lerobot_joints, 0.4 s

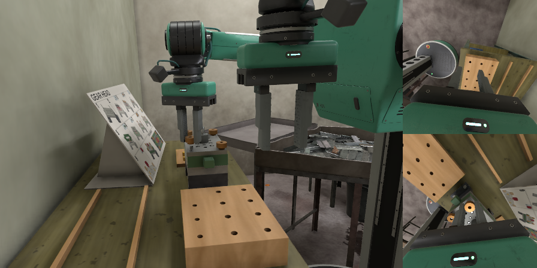R joints 96 10 -94 91 -84 87 -155, 546 64 988, 0 0 -100, 83 -56 0, 23. L joints 108 69 -97 124 -79 95 -39, 456 329 1044, -1 0 -100, 100 -7 -1, 39. Torso joints 614. Camera 617 655 1141, -16 -96 -24, -99 17 -4
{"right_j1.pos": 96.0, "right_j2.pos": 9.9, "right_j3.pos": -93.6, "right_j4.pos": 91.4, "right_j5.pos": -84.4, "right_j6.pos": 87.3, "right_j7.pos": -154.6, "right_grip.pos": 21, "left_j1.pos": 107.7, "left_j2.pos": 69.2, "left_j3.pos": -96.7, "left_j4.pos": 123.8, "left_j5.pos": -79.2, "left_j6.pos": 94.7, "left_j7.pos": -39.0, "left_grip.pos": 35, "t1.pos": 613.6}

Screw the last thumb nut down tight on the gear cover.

{"right_j1.pos": 96.0, "right_j2.pos": 10.1, "right_j3.pos": -93.6, "right_j4.pos": 91.6, "right_j5.pos": -84.4, "right_j6.pos": 87.3, "right_j7.pos": -154.6, "right_grip.pos": 0, "left_j1.pos": 107.7, "left_j2.pos": 69.2, "left_j3.pos": -96.7, "left_j4.pos": 123.8, "left_j5.pos": -79.2, "left_j6.pos": 94.7, "left_j7.pos": -39.0, "left_grip.pos": 35, "t1.pos": 613.6}
